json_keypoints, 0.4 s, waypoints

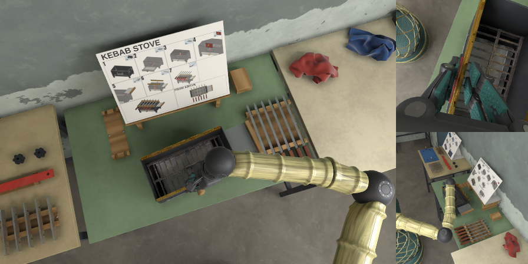R 661 -153 175, 0 33 -94, 100 -4 -1, 20. Base. Camera 540 -104 1221, 26 -13 -96, -43 -90 0
{"arm": {"points": [660.4, -193.0, 288.1, 640.8, -152.1, 175.3, 680.5, -153.5, 174.8]}, "base": [0.0, 0.0, 0.000]}

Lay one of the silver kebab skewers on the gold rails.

{"arm": {"points": [648.5, -231.3, 352.7, 636.2, -187.4, 239.9, 675.4, -194.2, 240.0]}}
